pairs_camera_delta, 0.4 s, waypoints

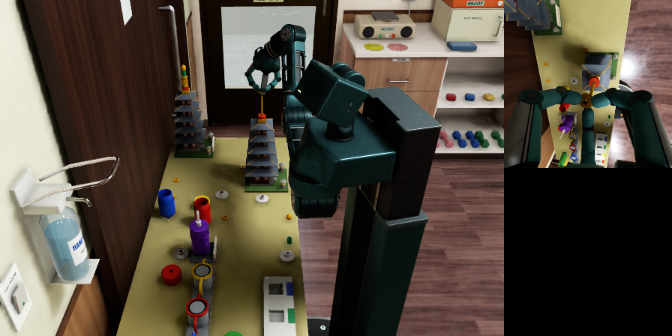R 32 -263 1613, -15 76 63, 85 43 -32, 17, tips 0 -20 138, 13 7 134, -14 8 135. Base. Camera 1808, -1 -82 -57

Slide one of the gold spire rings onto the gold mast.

position x=+4 y=+8 z=+3 rotation rx=+0.8 ry=-2.7 rz=+3.8 grip=-15 thumb thumb_x=+0 thumb_y=+8 thumb_z=-6 index index_x=-4 index_y=-5 index_z=-3 middle middle_x=+5 middle_y=-5 middle_z=-4
